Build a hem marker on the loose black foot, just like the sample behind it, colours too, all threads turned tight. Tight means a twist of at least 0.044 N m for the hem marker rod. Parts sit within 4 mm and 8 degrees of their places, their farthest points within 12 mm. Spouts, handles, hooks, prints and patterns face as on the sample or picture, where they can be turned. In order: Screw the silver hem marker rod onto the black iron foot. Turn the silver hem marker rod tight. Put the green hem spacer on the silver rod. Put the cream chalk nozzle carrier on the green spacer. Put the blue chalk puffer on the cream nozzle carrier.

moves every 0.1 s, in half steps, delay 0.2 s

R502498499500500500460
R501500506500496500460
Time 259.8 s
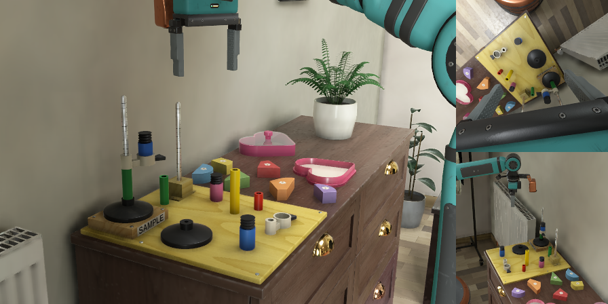C516 R495539502500600500422500437110

R502504520500490500460
R501510537500480500460
R502514550500470500470
R502516559500462500500
R504518562500456500500
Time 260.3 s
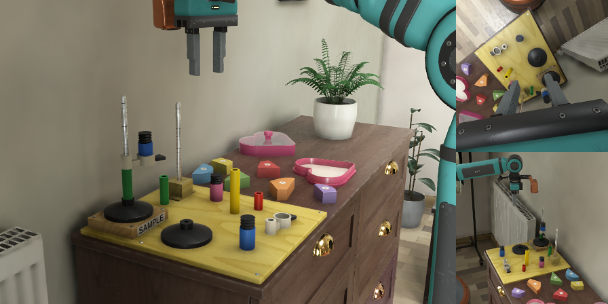C516 R495541507500600500428500430036

R503518561500452500500
R501518557500452500500
R502516555501452502500
R501514553501452502500
R499514549501452502500
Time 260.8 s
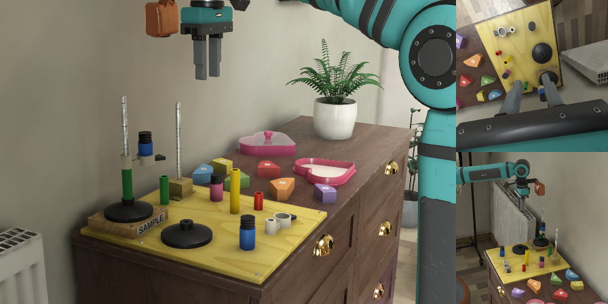C516 R495545520500600500457500410036

R499516549502452499500
R497514546502452499500
R496514544502450499500
R493512544500450500500
R493514544500452500500
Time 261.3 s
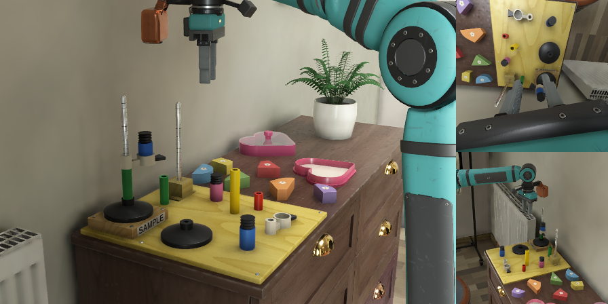C516 R494548530500600500491500400036

R491514545500452500500
R490514543500452500500
R489512541500452500500
R488512542500452500500
R485512541500452500500
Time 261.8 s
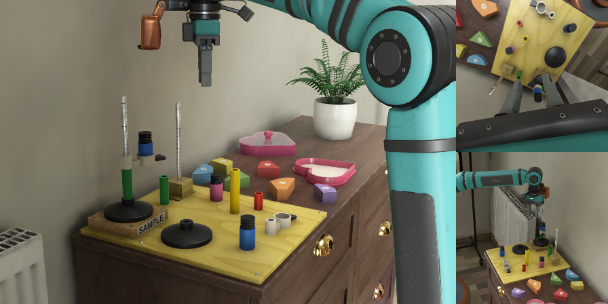C516 R493551539500600500522500402036

R485512541500452500500
R482514541500450500500
R482514541500450500500
R480514542500452500500
R479514543500452500500
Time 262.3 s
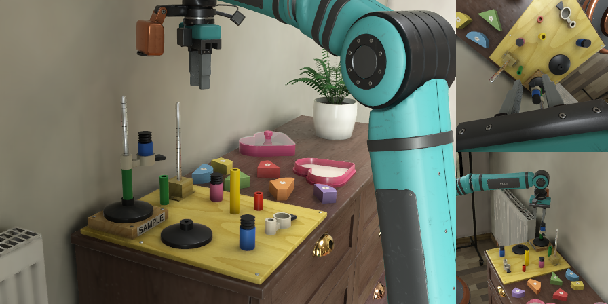C516 R489554547500600500554500416036

R475514545501452502500
R474516546500452500500
R472516547502452499500
R468518549502452499500
R468518552500454500500
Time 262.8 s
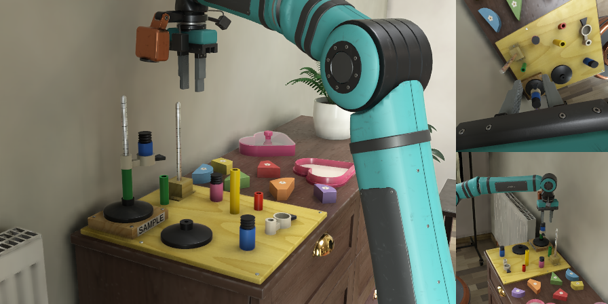C516 R483558558500600500581500442036

R466520553500456500500
R469518551500464500500
R475518540501472502500
R483514526
R493506511501492502500
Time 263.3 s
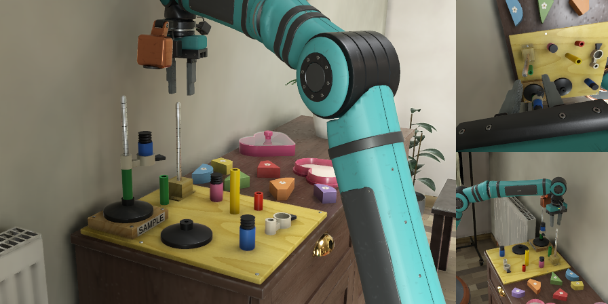C516 R477563568500600500594500465036

hold
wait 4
R501496497
R500494496
hold
hold
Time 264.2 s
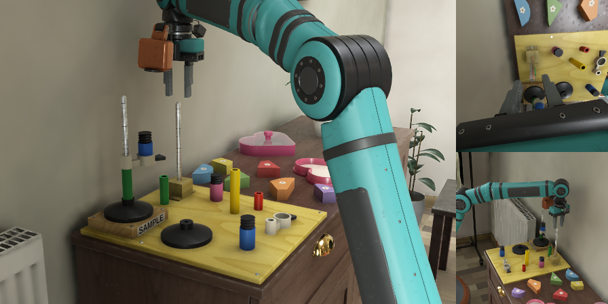C516 R477563569499600500594501467036

hold
R501500497
R501512497
R501528497
R500546496501500497500
R500558496
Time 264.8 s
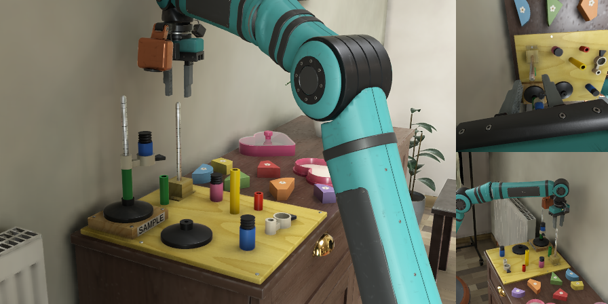C516 R476565569499600500594501467036

R500556496
R500546496
R500528496
hold
hold
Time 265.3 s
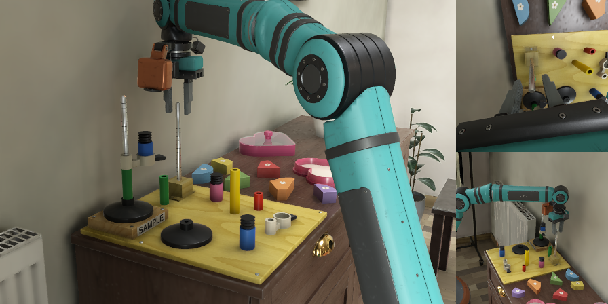C516 R476575569501600500594499467036

hold
hold
R501496497500500500472
hold
hold
hold
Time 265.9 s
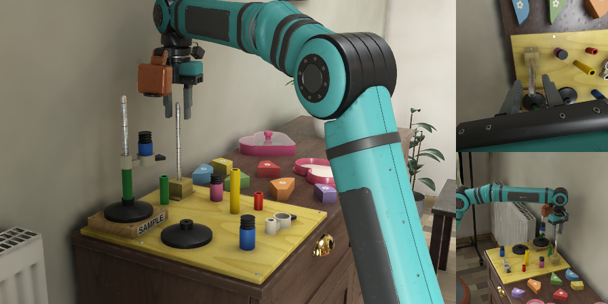C516 R476576568501600500594500467021

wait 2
R502486499
R502468499
R501438497
R501406495500498500500
R505398469500490500500
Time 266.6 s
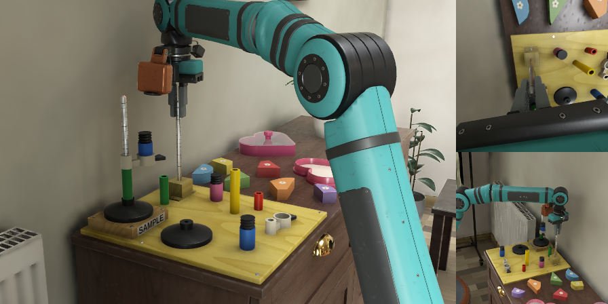C516 R476572569501600500594499467011

R509414429500476500500
R516442393501464502500
R517466376501454502500
R518486378500450500500
R515498384500448500500
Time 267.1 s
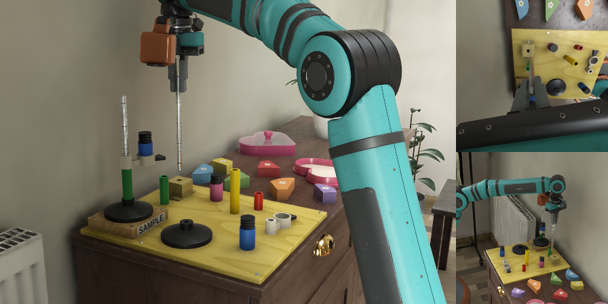C516 R478557555500600501599500484011

R516502389500448500500
R517502390500450500500
R517504388498450501500
R516508386498450501500
R517516383498450501500
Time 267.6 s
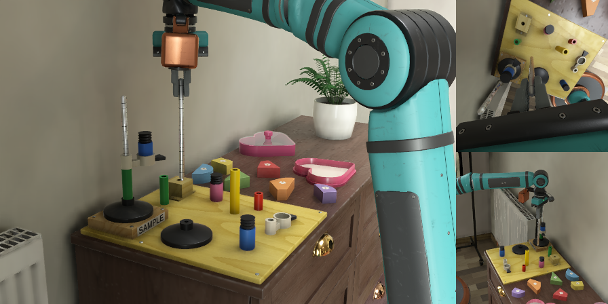C516 R482558532500600501598500520011

R517524383500454500500
R516532398500462500500
R510538427500474500500
R508534458499484498500
R503522482
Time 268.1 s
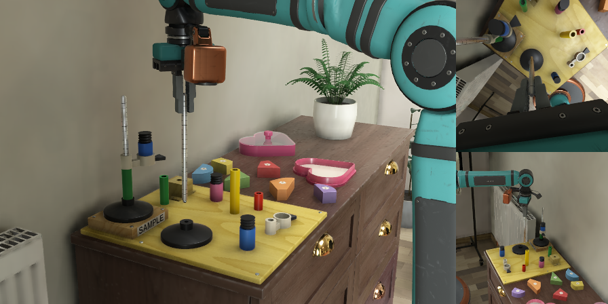C516 R484562512499600501588500547011

hold
hold
hold
hold
hold
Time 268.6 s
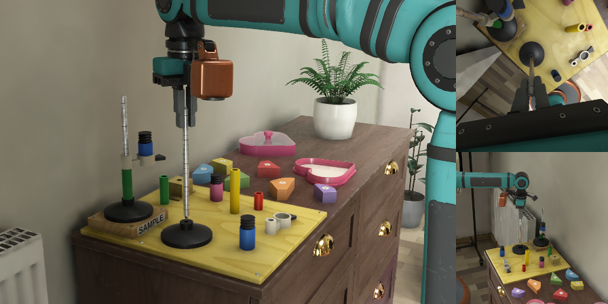C516 R485566509500600500586500551011

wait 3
R503504501
R502510503499500503500
R502516503
R501516502501504502500
R502512499500528500500
R501504497500560500500
R501502497498596501500
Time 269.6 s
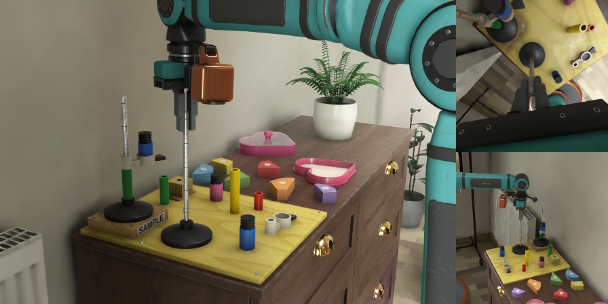C516 R485569509499600500587501550011

R501502497498624501500
R501502497497640502500
R501502497497646502500
R502502499497648502500
R501502497497648502500
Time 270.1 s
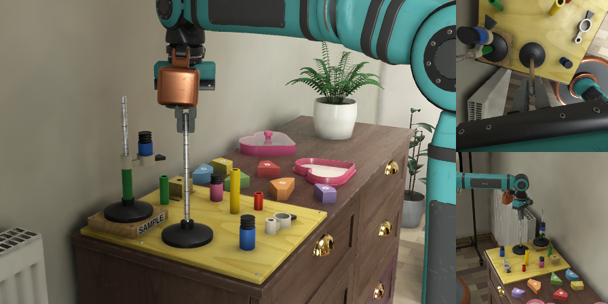C516 R485569509500600501595500469011

R501502497497648502500
R501502497499650503500
R502502499499650503500
R502502499499650503500
R502502499499648503500
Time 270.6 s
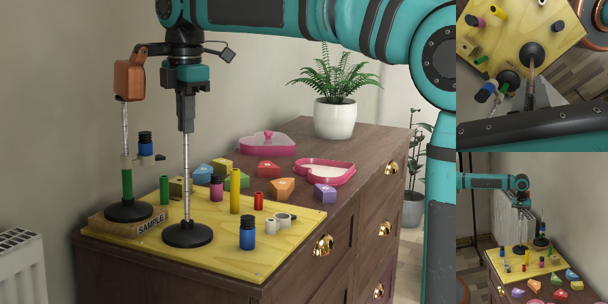C516 R485569509500600500532500405011

R501502497499648503500
R501504497499648503500
R499504498499650503500
R500504500501650502500
R500502500501650502500
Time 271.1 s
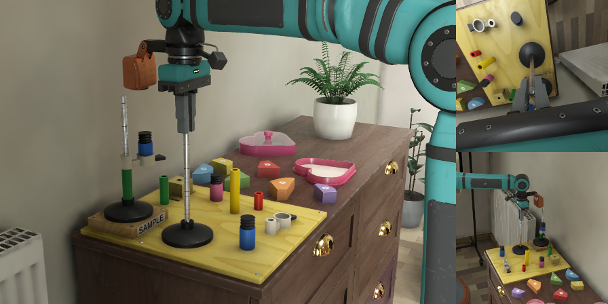C516 R485569509500600500427500432011

R502502499501648502500
R502502499501648502500
R502504499500648500500
R500504500500650500500
R499504498500650500500
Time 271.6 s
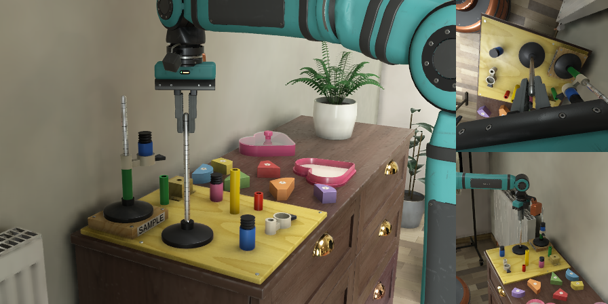C516 R485569509499600500402500519011

R499504498500650500500
R499504498500648500500
R500504500498648501500
R500504500498648501500
R502504499498646501500
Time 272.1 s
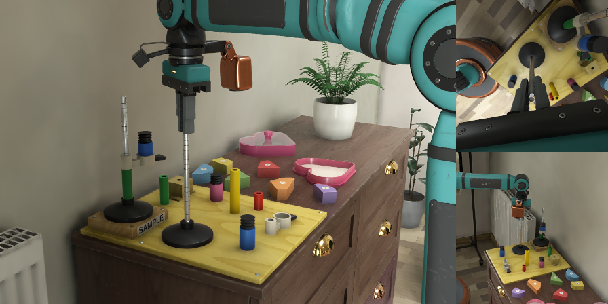C516 R485569509499600500467500594011

R501504497498632501500
R501504497498610501500
R499504498498572501500
R500504500498538501500
hold
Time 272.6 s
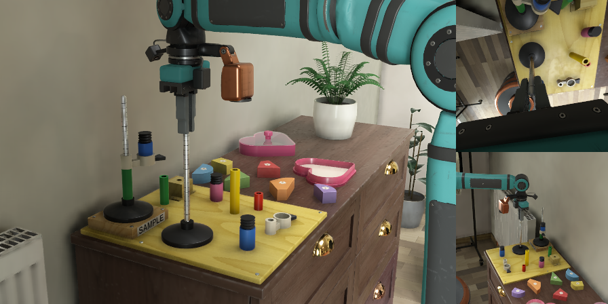C516 R485569509500600500555500583011

hold
hold
hold
R501504497500500500511
hold
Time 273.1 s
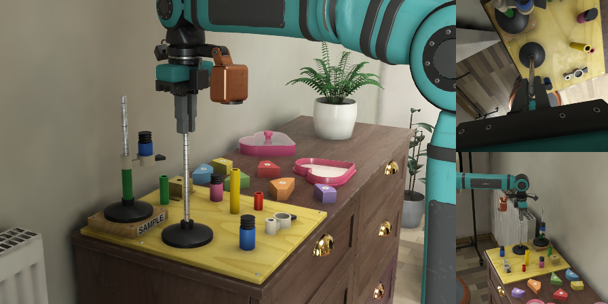C516 R485569509500600500564500577011

hold
hold
R502496499500486500500
R502496499500458500500
R502496499500422500500
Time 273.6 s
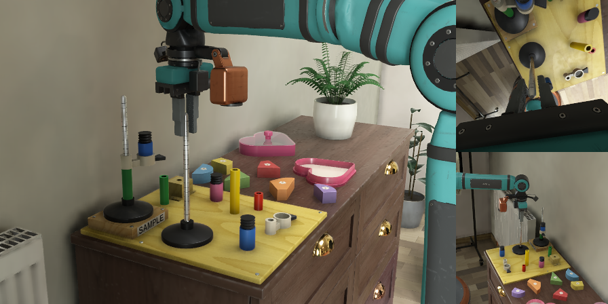C516 R485570509500600500561500579022

R502496499501390502500
R502496499501368502500
R502498499501358502500
R501498497502354499500
R499498498502354499500
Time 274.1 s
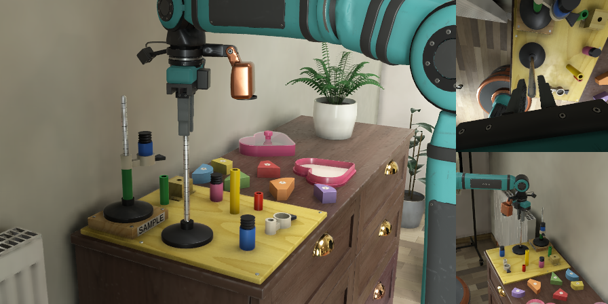C516 R485570509499600500484500599022

R499496498502352499500
R502496499503352501500
R502498499501352502500
R502498499501352502500
R502498499501352502500
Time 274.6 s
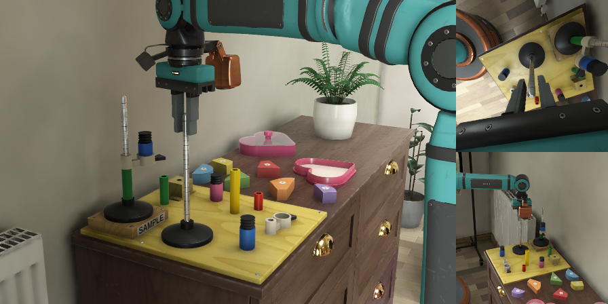C516 R485570509499600500411500546022

R502496499503352501500
R502496499503352501500
R501496497503352501500
R501498497500352500500
R501498497500354500500
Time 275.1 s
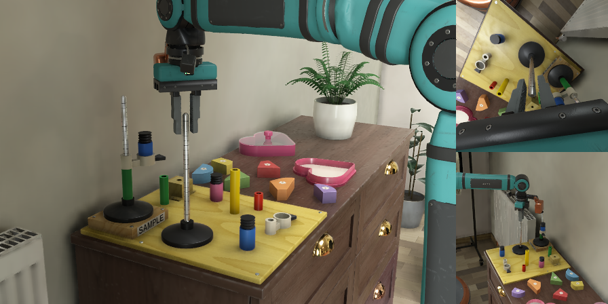C516 R485569510499600500416500446022

R502498499500354500500
R502496499501352502500
R502496499501352502500
R502496499501352502500
R502498499502352499500
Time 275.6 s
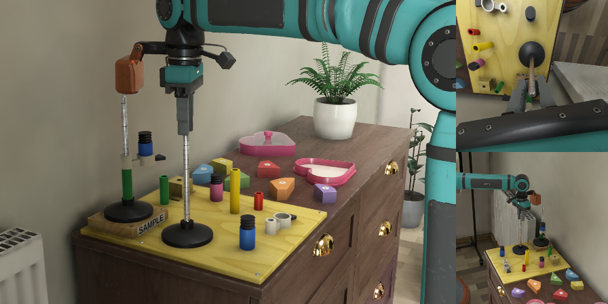C516 R485569509499600500514500401022

R502498499502352499500
R502498499502352499500
R502496499500352500500
R502496499500352500500
R501496497500352500500
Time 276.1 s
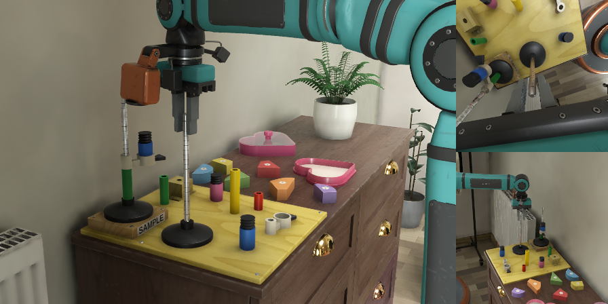C516 R485569509499600500588501453022

R501498497502362499500
R501498497502380499500
R502498499502412499500
R502498499500448500500
hold
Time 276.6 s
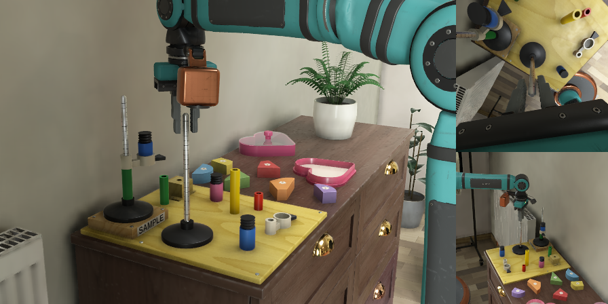C516 R485569509499600500589501545022

hold
hold
hold
R502498499500500500488
hold
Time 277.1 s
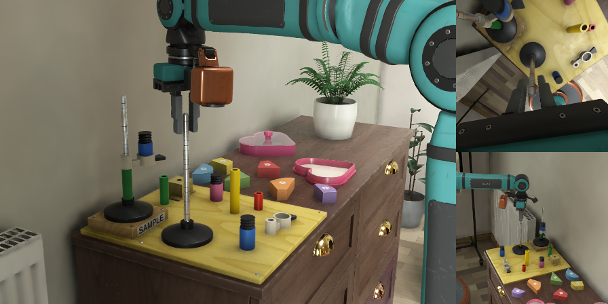C516 R485569509499600500586501550020

hold
R501498497500500500497
R501498497500506500500
R502498499500530500500
R502500499500560500500
R502502499500596500500
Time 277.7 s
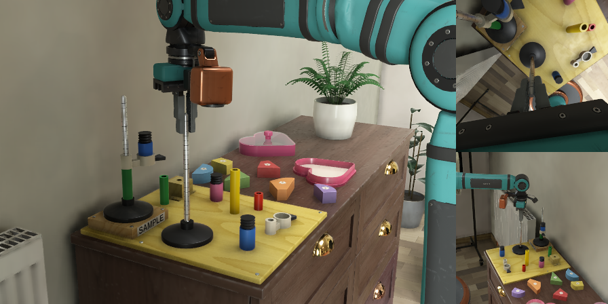C516 R485569509499600500588501547011

R501502497500622500500
R501504497498638501500
R501504497498644501500
R502504499498648501500
R501504497498648501500
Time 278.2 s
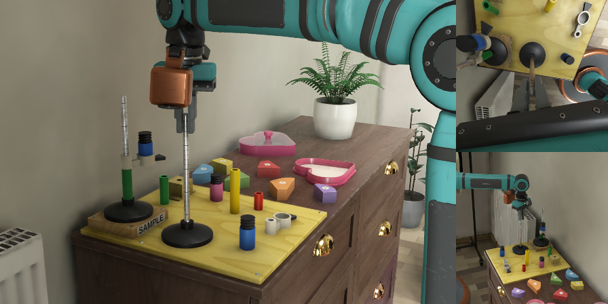C516 R485569509500600500595500468011

R501504497498648501500
R501504497498648501500
R501504497499648503500
R499504498499648503500
R499504498499648503500
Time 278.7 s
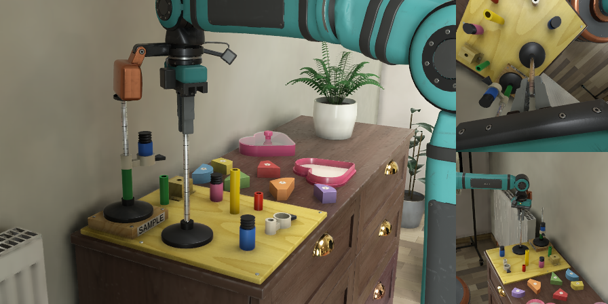C516 R485569509500600500510500401011

R499504498499648503500
R499504498499648503500
R500504500499648503500
R500504500499648503500
R500504500501648502500
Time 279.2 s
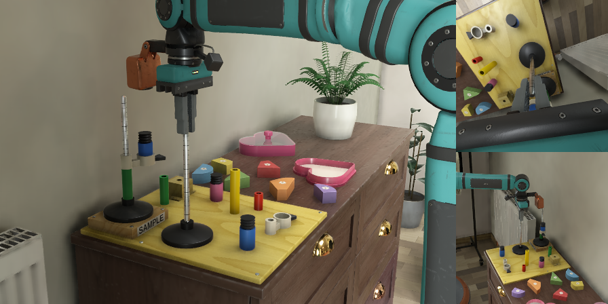C516 R485569509500600500419500441011

R501504497500648500500
R502504499500648500500
R502504499500648500500
R502504499500648500500
R502504499500648500500
